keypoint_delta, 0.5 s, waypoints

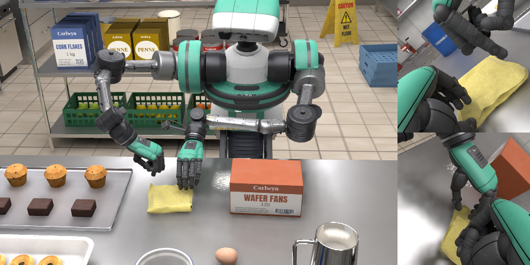R -171 807 1220, -1 100 1, 100 1 1, 0, tips 23 46 81, 17 50 125, 6 44 76, -10 40 68, -23 38 63. L -76 849 1218, -8 92 -39, 17 40 90, 20, tips 15 -30 124, 21 -65 126, 4 -65 126, -13 -64 122, -27 -67 109. Camera 872, -2 48 88, 100 4 0

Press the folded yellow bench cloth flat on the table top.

R499535502496500501505500501t498498499i500498499m500500499r500500499l501500497 L500500500501502504499499496t500501500i500500500m500500500l499500500
